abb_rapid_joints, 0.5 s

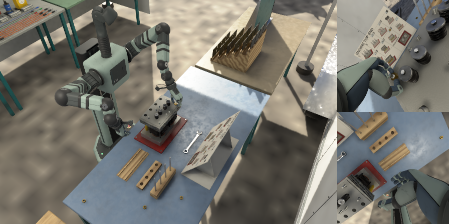R joints 148 54 37 96 71 -50 37, 440 -286 282, -3 87 -49, -1 -50 -87, 60, tips 12 3 105, 17 75 106, 3 76 105, -11 76 102. L joints 134 16 43 112 38 8 -12, 521 73 195, -1 0 -100, -98 22 1, 11, tips 15 -23 90, 15 -56 91, 6 -37 60, -8 -34 54. Torso joints 722. Base. Camera 1148 -945 1428, -38 56 -74, 84 55 -1
T_ROB_R: MoveAbsJ [147.7,54.4,36.6,96.4,70.9,-49.8,36.6], vmax, fine, tool0;
T_ROB_R: g_MoveTo 60.1;
T_ROB_R: Set_thumb [12.5,2.8,104.8];
T_ROB_R: Set_index [17.5,75.2,105.8];
T_ROB_R: Set_middle [3.4,75.7,105.4];
T_ROB_R: Set_ring [-10.5,76.4,102.1];
T_ROB_L: MoveAbsJ [133.9,15.7,43.0,111.9,37.5,8.0,-11.5], vmax, fine, tool0;
T_ROB_L: g_MoveTo 10.8;
T_ROB_L: Set_thumb [14.7,-22.8,90.4];
T_ROB_L: Set_index [14.7,-55.7,91.4];
T_ROB_L: Set_middle [5.6,-36.7,60.3];
T_ROB_L: Set_ring [-8.3,-33.6,53.9];
Set_torso [722.1];
Set_base [0.0,0.0,0.0];

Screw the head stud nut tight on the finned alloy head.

T_ROB_R: MoveAbsJ [147.8,54.4,36.7,96.5,70.9,-49.8,36.7], vmax, fine, tool0;
T_ROB_R: g_MoveTo 60.7;
T_ROB_R: Set_thumb [12.5,2.2,104.7];
T_ROB_R: Set_index [17.4,75.1,105.8];
T_ROB_R: Set_middle [3.4,76.2,105.4];
T_ROB_R: Set_ring [-10.6,76.9,102.1];
T_ROB_L: MoveAbsJ [133.8,5.8,45.8,109.3,52.2,5.8,16.6], vmax, fine, tool0;
T_ROB_L: g_MoveTo 3.8;
T_ROB_L: Set_thumb [14.7,-26.4,90.0];
T_ROB_L: Set_index [14.7,-50.7,91.4];
T_ROB_L: Set_middle [5.6,-36.7,62.0];
T_ROB_L: Set_ring [-8.3,-33.6,55.0];
Set_base [0.1,0.2,0.0];
